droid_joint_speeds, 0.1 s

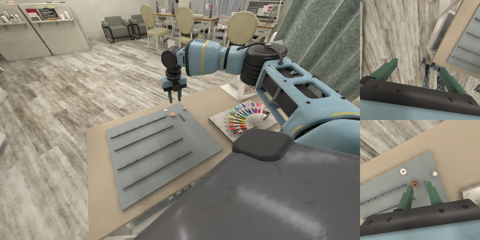R joints 127 42 -102 72 97 -85 48, 618 -336 98, -2 -1 -100, -32 -95 2, 36. L joints 146 59 -85 114 -67 108 -120, 423 287 300, 0 0 -100, 0 -100 0, 110. Torso joints 346. Base. Head -37 47. Camera 198 -48 486, 54 -41 -73, -61 -79 0

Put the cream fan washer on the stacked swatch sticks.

[-0.33, -0.59, 0.05, -0.83, -0.04, 0.11, -0.84, 0.67, 0.00, 0.00, 0.00, 0.00, 0.00, 0.00, 0.01, 0.00, 0.000, 0.000, 0.000, 0.00, 0.00, 0.00]
